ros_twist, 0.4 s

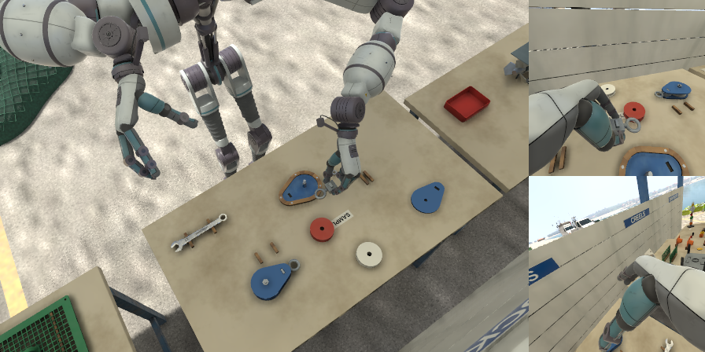R 581 -351 564, 68 35 -65, 46 -89 1, 119, tips 21 -14 152, 30 130 154, 6 130 155. L 680 41 105, -2 -50 -87, -100 3 0, 12, tips 21 -35 153, 23 -81 155, 9 -54 80. Base. Camera 1106 -381 1227, -45 20 -87, 54 84 -9

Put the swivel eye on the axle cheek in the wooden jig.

right_twist: {linear: {x: 0.000, y: 0.000, z: 0.000}, angular: {x: 0.00, y: 0.00, z: 0.00}}
right_gripper: {position: 0.119}
right_thumb: {thumb_x: 0.000, thumb_y: 0.000, thumb_z: 0.000}
right_index: {index_x: 0.000, index_y: 0.000, index_z: 0.000}
right_middle: {middle_x: 0.000, middle_y: 0.000, middle_z: 0.000}
left_twist: {linear: {x: -0.108, y: -0.127, z: -0.011}, angular: {x: -0.28, y: -0.01, z: 0.09}}
left_gripper: {position: 0.000}
left_thumb: {thumb_x: 0.000, thumb_y: 0.000, thumb_z: 0.000}
left_index: {index_x: 0.000, index_y: -0.002, index_z: 0.001}
left_middle: {middle_x: 0.000, middle_y: -0.003, middle_z: -0.002}
cmd_vel: {linear: {x: 0.000, y: 0.000}, angular: {z: 0.000}}
